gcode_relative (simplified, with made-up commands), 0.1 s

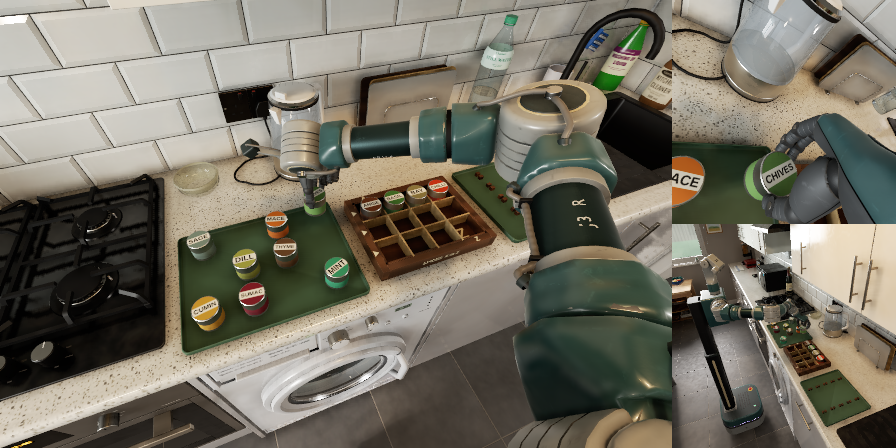R 629 -161 1020, -1 0 -100, 86 -51 -1, 45, tips 15 16 124, 24 76 126, 6 76 125, -9 41 57, -21 41 52. Base. Head -20 49. Camera 129 -30 1505, 62 -23 -75, -34 -94 0

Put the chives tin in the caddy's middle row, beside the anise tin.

G91 G1 X-12.1 Y-18.3 Z2.6 A0.0 B0.0 C-3.3 S30.4
